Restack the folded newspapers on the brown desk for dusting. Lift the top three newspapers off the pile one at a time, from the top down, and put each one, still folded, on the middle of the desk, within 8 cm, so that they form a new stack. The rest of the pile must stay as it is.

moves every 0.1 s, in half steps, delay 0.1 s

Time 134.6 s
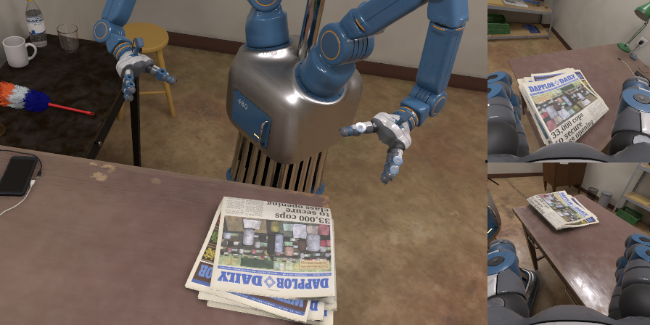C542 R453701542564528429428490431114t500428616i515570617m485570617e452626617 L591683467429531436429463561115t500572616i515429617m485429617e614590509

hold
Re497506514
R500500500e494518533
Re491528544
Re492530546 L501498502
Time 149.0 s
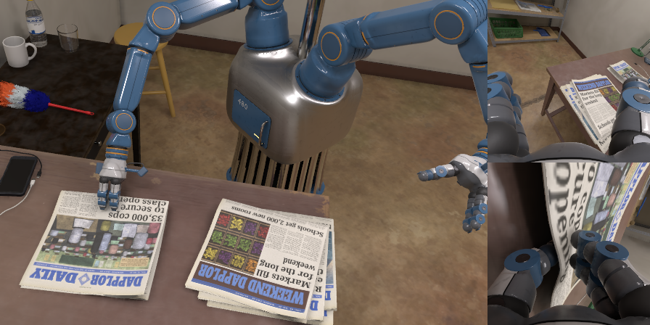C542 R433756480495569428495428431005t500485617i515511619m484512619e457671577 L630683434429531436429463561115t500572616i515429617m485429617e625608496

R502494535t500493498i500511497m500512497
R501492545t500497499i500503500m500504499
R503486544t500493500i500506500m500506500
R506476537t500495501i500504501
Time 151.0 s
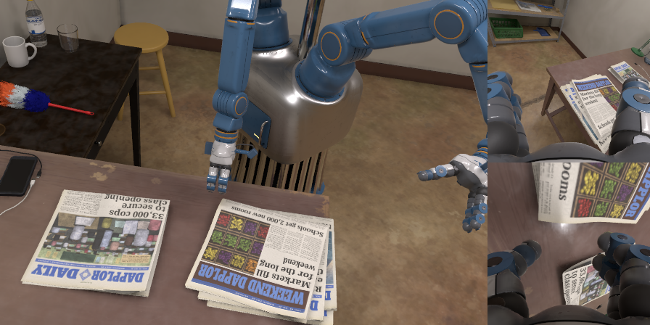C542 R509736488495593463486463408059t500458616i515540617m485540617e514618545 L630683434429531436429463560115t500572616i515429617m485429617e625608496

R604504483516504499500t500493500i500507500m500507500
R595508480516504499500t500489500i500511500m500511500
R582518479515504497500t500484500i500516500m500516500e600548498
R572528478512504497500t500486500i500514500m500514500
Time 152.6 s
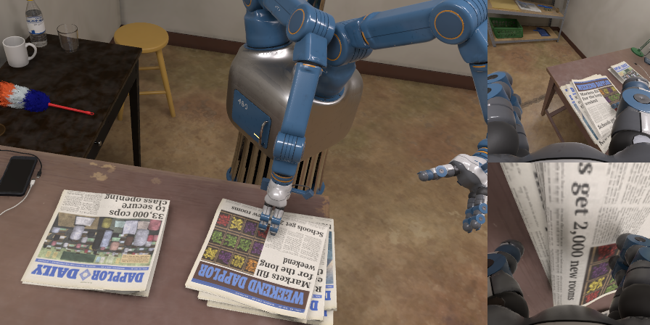C542 R545754476497599488472488405098t500439616i515560618m485560618e555647538 L630683434429531436429463561115t500572616i515429617m485429617e625608496

R501528502t500504500i500496500m500496500
R500518500504500499500i500499500m500499500
R501510502t500507501i500494501m500494501
R501506504t500504500i500496500m500496500
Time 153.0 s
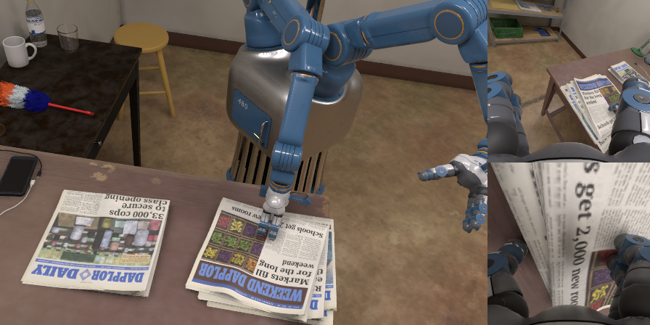C542 R545758476497600492472491404093t500442616i515558618m485558618e554651537 L630683434429531436429463561115t500572616i515429617m485429617e625608496

R502504506
R501504509500500500500t500503500i500496500m500496500
R501502509t500504500i500495500m500495500
R502502511500500500500t500504500i500492500m500492500
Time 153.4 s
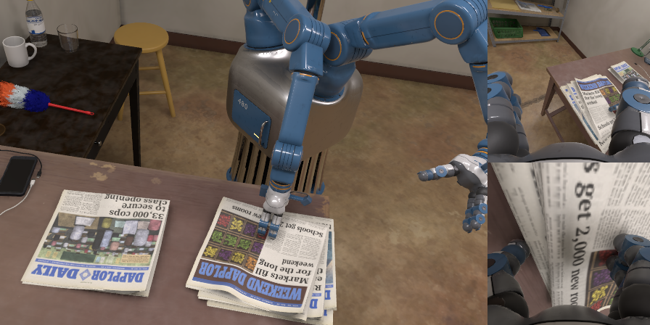C542 R545758477497600491472490405089t500446616i515557617m485557617e554651538 L630683434429531436429463561115t500572616i515429617m485429617e625608496

R502502511498500501500t500504500i500494500m500495500
R504502509498500501500t500504499i500492500m500492500
R504502509497500499500t500505500
R501502509497500499500t500505500i500491501m500492501
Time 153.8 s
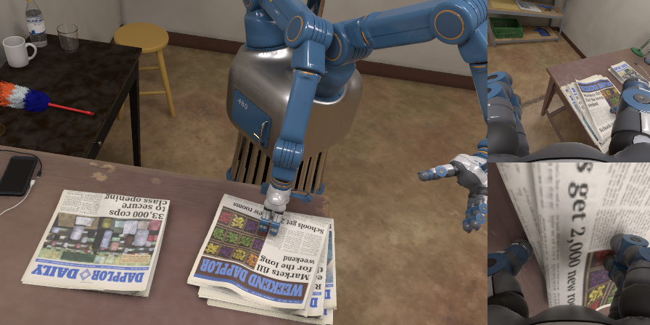C542 R546758478496599488472488405080t500450616i515553617m485553617e555649538 L630683434429531436429463561115t500572616i515429617m485429617e625608496

R501502509498500501500t500505500i500494500
R503500508498500501500t500505500i500492500m500492500
R502500511497500499500t500505500i500489500m500489500
R502502511496500501500t500505500i500488500m500488500
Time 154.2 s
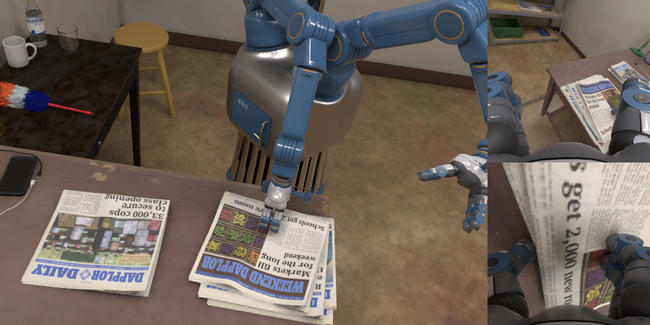C542 R546757480496599485472484405069t500455616i515546617m485547617e556646539 L630683434429531436429463561115t500572616i515429617m485429617e625608496

R501502509497500502500t500505500m500489500
R504502509497500502500t500505500m500493500
R504502509496500501500t500505500
R502502511496500501500t500507500i500495500m500492500
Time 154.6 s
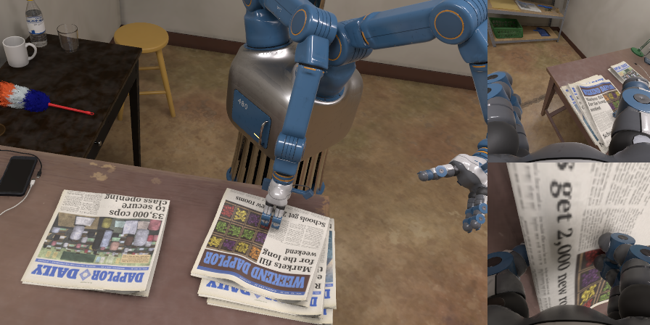C542 R547757481494598481472480406061t500458616i515541617m485542618e557644539 L630683434429531436429463561115t500572616i515429617m485429617e625608496

R501500509494500502500t500505500m500489500
R501500509494500502500t500505500i500495500m500492500
R502502506t500505500i500495500m500500499
Rt500506500i500495500
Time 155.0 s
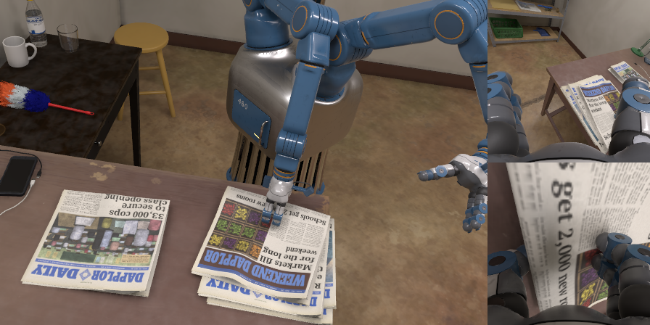C542 R547757482493597477472476407053t500462616i515538618m485539619e558642540 L630683434429531436429463561115t500572616i515429617m485429617e625608496

Rt500501500i500494500
Rt500504499i500496499m500495499
Rt500510496i500490497m500490498
Rt500516494i500486496m500486497
Rt500516494i500485496m500486497
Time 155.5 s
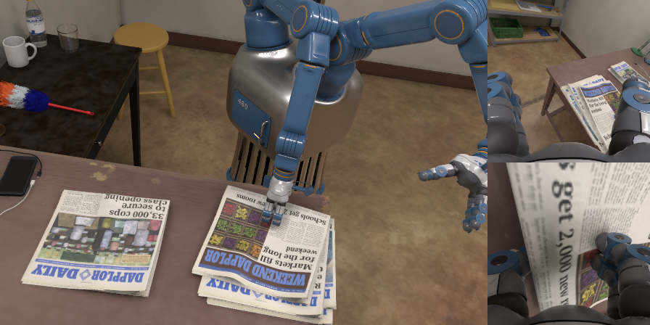C542 R547757483493597477472476407048t500466615i515537618m485537617e558642540 L630683434429531436429463561115t500572616i515429617m485429617e625608496

hold
Rt500513495i501488496m500489497
Rm500489497
Rt500511496
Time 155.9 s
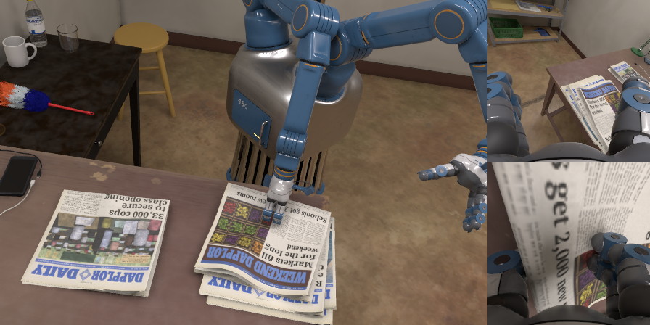C542 R547757483493597476472475407040t500470614i515533617m485533616e558642540 L630683434429531436429463561115t500572616i515429617m485429617e625608496

Ri501489497m500490498
Rt500510497m500491498
R499506503506500498500t500509497i501490497
R498504504511500498500
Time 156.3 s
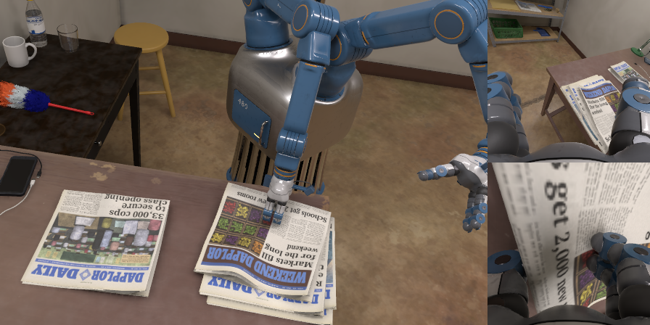C542 R547757483493597476472475407039t500471614i515532617m485532617e558641540 L630683434429531436429463561115t500572616i515429617m485429617e625608496

R499502503513500498500t500509497m500492498
R499502503515500497500i500491497
R498500504512500497500
R499498503509500496500
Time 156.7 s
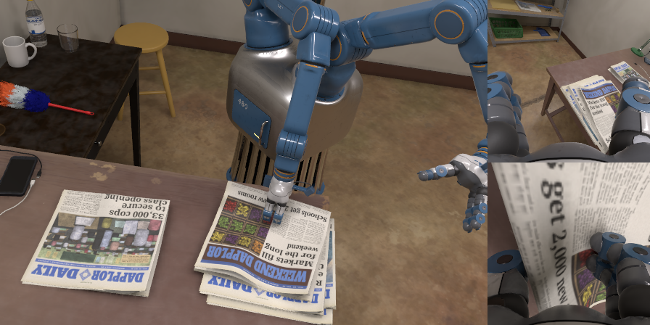C542 R547756483495599484472483406033t500475613i515530616m485531616e558643540 L630683434429531436429463561115t500572616i515429617m485429617e625608496

R499498503503500498500t500504499i500493498m500492498
R501496504498500501500i500493499
R501494504488500503500
R501492504482500505500t500503500i500495499m500493498
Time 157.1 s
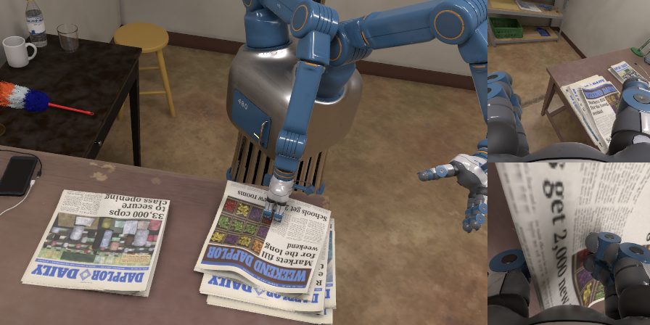C542 R547755483494598481472480406024t500479612i515525616m485527616e558641540 L630683434429531436429463561115t500572616i515429617m485429617e625608496

R501494504486500505500i500495499m500494499e495480503
Rt500503500i500495498
Rt500503500i500494499m500496500
R500494500489500502500i500494498m500496499
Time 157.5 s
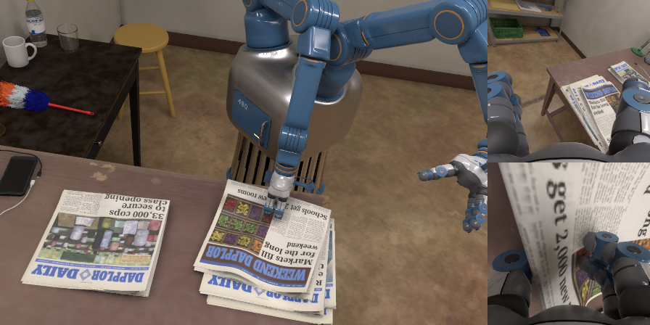C542 R547754484492597475473474407019t500481612i515524616m485523615e557638541 L630683434429531436429463561115t500572616i515429617m485429617e625608496

R501490502477500506500t500503499
R501492504480500506500t500503499i500495498m500496499
Rt500503499i500496499
hold
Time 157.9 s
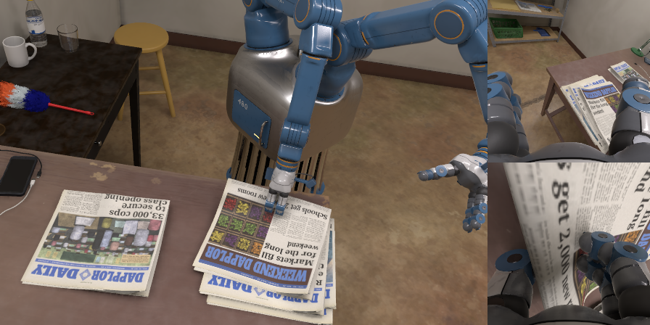C542 R547753484489593464474462411013t500484612i515519614m485520615e559636542 L630683434429531436429463561115t500572616i515429617m485429617e625608496

Ri500497500m500497499e491498497
Rt500502500
Rm500496499
Rt500503499i500498499
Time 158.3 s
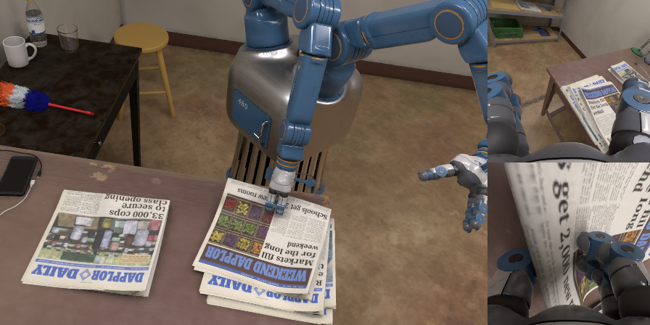C542 R547753484489593464474462411011t500485612i515517615m485519615e558635542 L630683434429531436429463561115t500572616i515429617m485429617e625608496

Ri500497499m500496499e492496498
Rt500503499
Rt500503499m500496498
Ri500497499
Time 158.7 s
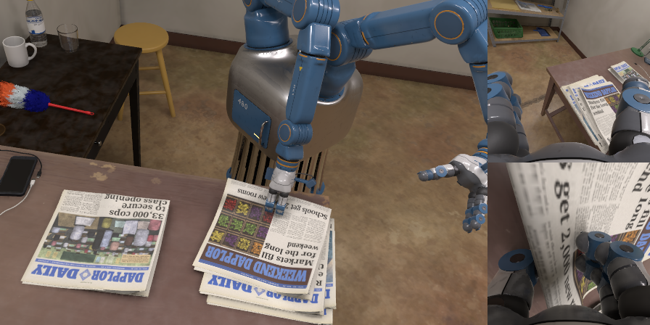C542 R547753484489593464474462411009t500485612i515516615m485519616e557635542 L630683434429531436429463561115t500572616i515429617m485429617e625608496

Rt500503499m500495498e491498497
hold
Rt500503499e485498496
Ri500496499
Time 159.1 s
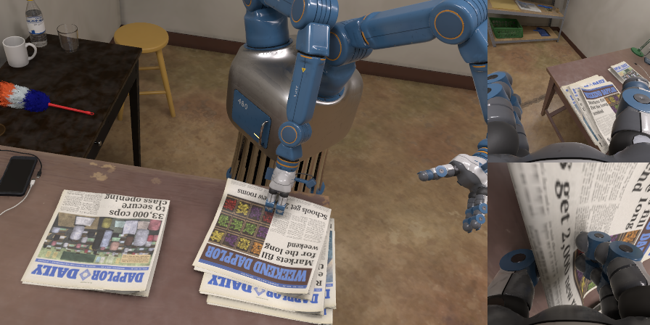C542 R547753484489593464474462411009t500486612i515516615m485518616e556635541 L630683434429531436429463561115t500572616i515429617m485429617e625608496

Rt500504499e485496496
Rt500504498e476496492
Ri500496498m500494498e467496491
Rt500504498e456498489
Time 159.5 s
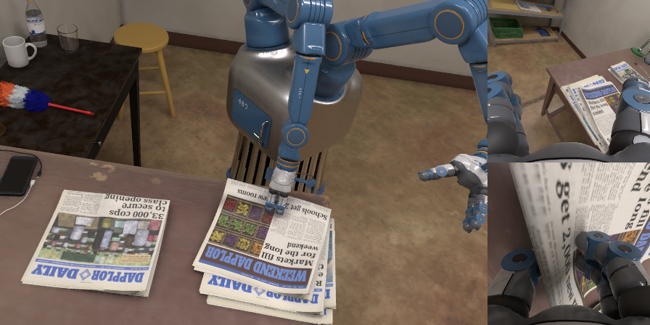C542 R547753484489593464474462411008t500487613i515516616m485518616e553634540 L630683434429531436429463561115t500572616i515429617m485429617e625608496

Re437498485
Ri500496498e418504483
R498498501496500501500i500496498e431508486
R498496504484500506500e461504495
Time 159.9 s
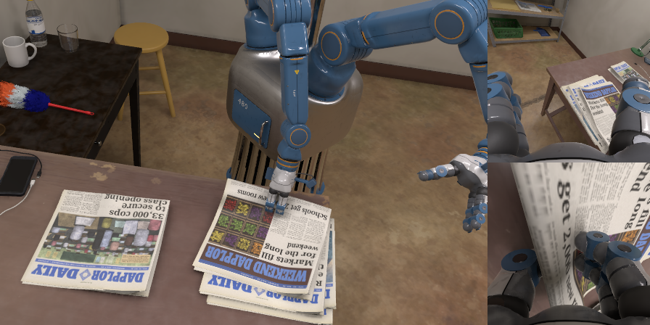C542 R547753484488592462474461412007t500487613i515515615m485518616e537634537 L630683434429531436429463561115t500572616i515429617m485429617e625608496

R501492504476500507500t500504498i500496498
R504486502473498506500t500504498m499494497
R503482501471498507500
R501482502470500508500i500496498
